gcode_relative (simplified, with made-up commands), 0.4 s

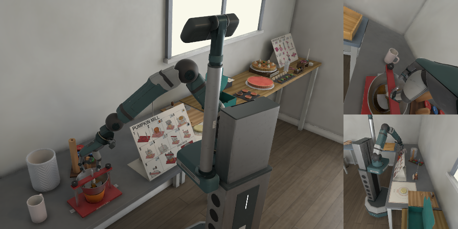R 208 580 170, -11 5 -99, 43 90 0, 24, tips 15 19 125, 15 74 126, 7 43 74. Base. Camera -878 866 1039, 74 -47 -48, -53 -85 2

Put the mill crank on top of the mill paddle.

G91 G1 X-0.1 Y-0.4 Z11.9 A0.0 B0.0 C0.0 S24.4
